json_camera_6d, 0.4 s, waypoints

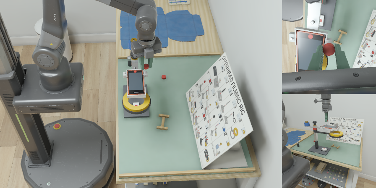R 20 -117 1394, 1 66 75, 95 -23 19, 23. Base. Camera 1285, -1 -66 -75
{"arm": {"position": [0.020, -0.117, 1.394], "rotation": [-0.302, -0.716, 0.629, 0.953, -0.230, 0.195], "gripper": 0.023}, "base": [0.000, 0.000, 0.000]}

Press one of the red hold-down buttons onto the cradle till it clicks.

{"arm": {"position": [0.018, -0.114, 1.392], "rotation": [-0.302, -0.715, 0.631, 0.953, -0.229, 0.197], "gripper": 0.000}, "base": [0.000, 0.000, 0.000]}
